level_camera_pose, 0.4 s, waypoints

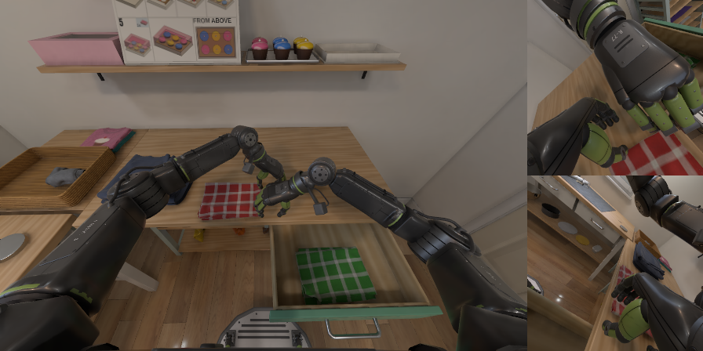R 24 502 312, -13 99 0, -99 -13 -1, 44, tips 15 18 124, 21 76 125, 4 76 125, -13 77 122, -27 79 109. L 20 500 424, -14 99 0, -99 -14 -2, 43, tips 15 -18 124, 21 -76 126, 4 -76 125, -12 -76 122, -28 -78 109. Base. Head 0 46. Camera 1431, 0 72 70, 100 0 0
R506626328487599500401487499044t500500500i500500500m500500500r500500500l500500500 L505625356486599500401486498043t500500500i500500500m500500500r500500500l500500500 B500500500 E500500

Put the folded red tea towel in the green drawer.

R496631340483599500401483498043r500499500 L495631368483598500402483498044
